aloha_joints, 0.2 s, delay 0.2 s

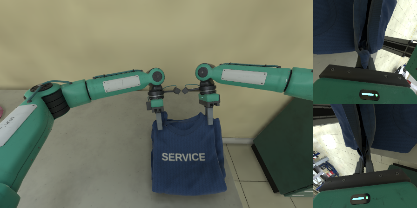R joints 92 39 -105 93 117 -104 -38, 498 -229 992, -62 -11 -78, 78 0 -62, 7. L joints 78 16 -88 85 116 -95 -19, 483 -16 978, -62 -11 -78, -78 1 62, 9. Torso joints 682. Base. Head 0 46. Camera 137 -1 1474, 69 0 -72, 0 -100 0
[1.356, 0.286, -1.527, 1.476, 2.031, -1.665, -0.328, 0.08, 1.604, 0.672, -1.839, 1.621, 2.046, -1.821, -0.665, 0.07, 0.682, 0.000, 0.000, 0.000, -0.002, 0.799]

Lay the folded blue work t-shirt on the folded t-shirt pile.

[1.313, 0.237, -1.535, 1.319, 2.032, -1.711, -0.427, 0.04, 1.541, 0.607, -1.846, 1.469, 2.034, -1.847, -0.752, 0.04, 0.682, 0.000, 0.000, 0.000, -0.002, 0.799]
